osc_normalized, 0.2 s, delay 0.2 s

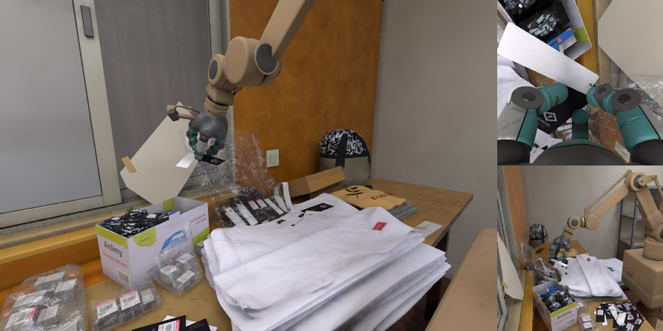R 711 -12 303, 53 10 -84, 70 -61 37, 30, tips 0 -27 120, 17 10 117, -24 14 121. Camera 134 272 371, 77 -61 -18, -62 -78 -3

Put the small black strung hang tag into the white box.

[0.142, 0.078, -0.038, 0.011, -0.012, -0.033, 0.77, 0.000, 0.000, 0.000, 0.000, 0.000, 0.000, 0.000, 0.000, 0.000]
